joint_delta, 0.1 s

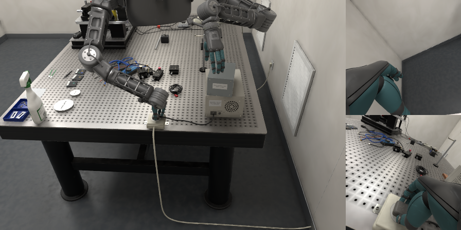R joints 48 25 -85 79 90 -89 -104, 345 -103 52, -8 -16 -98, -93 37 2, 27, tips 14 27 123, 22 68 126, 4 69 125, -13 59 121. L joints 56 47 -57 131 41 -97 67, 466 137 369, 0 0 -100, -100 0 0, 96, tips 15 12 123, 21 -106 124, 4 -106 125, -13 -107 122. Torso joints 480. Base. Camera 1497 -230 941, -78 15 -61, 21 98 -4

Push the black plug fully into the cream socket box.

R499502502502500502502485t507543477i497472488m500484494r501495498 L500500500500499501500500 B500500500
